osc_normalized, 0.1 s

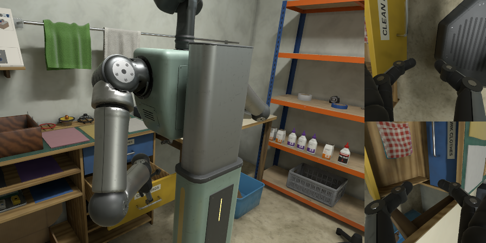R 419 -199 808, 67 22 -71, 72 1 69, 41, tips 0 -30 145, 23 102 129, 0 28 147, -23 103 129. L 236 20 614, 25 -25 -94, -97 -1 -25, 29, tips 0 24 145, 23 -101 131, 0 -23 147, -23 -101 131. Base. Camera -591 553 1286, 71 -64 -29, -65 -76 6

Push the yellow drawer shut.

[0.012, 0.000, -0.005, 0.000, 0.008, 0.000, 0.35, 0.000, 0.000, 0.000, 0.000, 0.000, 0.000, 0.000, 0.000, 0.000, 0.000, 0.000, 0.000, 0.007, 0.002, -0.015, 0.000, 0.008, 0.000, 0.54, 0.000, 0.000, 0.000, 0.000, 0.000, 0.000, 0.000, 0.000, 0.000, 0.000, 0.000, 0.000, 0.007, 0.000, 0.000]
